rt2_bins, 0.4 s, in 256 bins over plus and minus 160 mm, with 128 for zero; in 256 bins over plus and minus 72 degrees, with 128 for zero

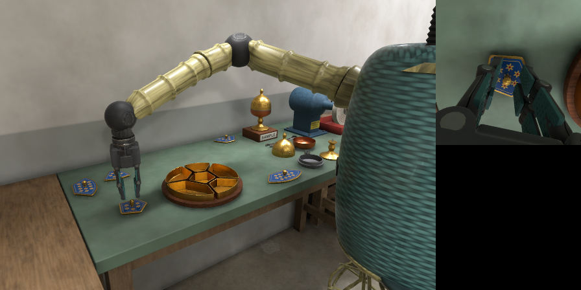R 773 78 58, 0 0 -100, -77 -64 0, 28. Base. Camera 219 733 499, 35 -87 -34, -93 -37 -1

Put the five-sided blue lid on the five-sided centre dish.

0 128 128 106 128 127 128 191 128 128 128
